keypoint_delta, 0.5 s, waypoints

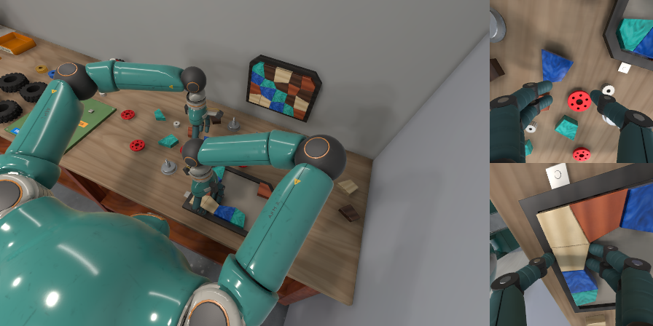R -63 698 329, 11 99 -13, 59 4 81, 45, tips 0 -32 145, 12 32 147, -12 28 147. L -114 645 574, 1 100 0, -18 0 -98, 52, tips 0 35 146, 12 -34 146, -12 -34 147. Base. Camera 1610, 6 81 58, 100 -7 0

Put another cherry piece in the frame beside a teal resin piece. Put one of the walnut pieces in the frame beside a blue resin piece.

R539453523496499496501499503t500499500i500501500m500503500 L461511578499501496499501505t500500500i500501500m500501500 B500500500
